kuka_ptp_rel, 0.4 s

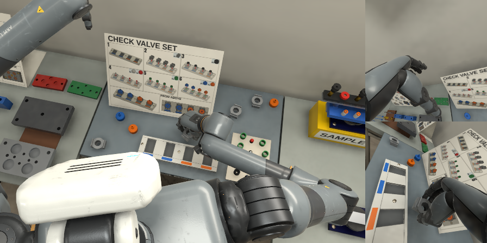R joints -8 56 -38 127 22 -46 21, 413 -180 64, 0 -1 -100, 83 56 -1, 38, tips 17 19 124, 26 73 125, 6 73 125, -13 42 57. L joints 84 46 -51 101 62 -97 65, 624 47 506, 0 0 -100, -100 0 0, 96, tips 17 13 122, 29 -106 123, 6 -107 125, -18 -107 121. Torso joints 798. Camera 24 -73 1032, 41 -9 -91, -21 -98 0

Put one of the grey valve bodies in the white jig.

R: PTP_REL {A1 12.42, A2 -4.24, A3 -10.87, A4 -2.12, A5 6.73, A6 -2.35, A7 -10.81}
R: GRIP(23.3)
L: PTP_REL {A1 -0.01, A2 0.03, A3 0.03, A4 0.08, A5 0.01, A6 -0.03, A7 0.03}
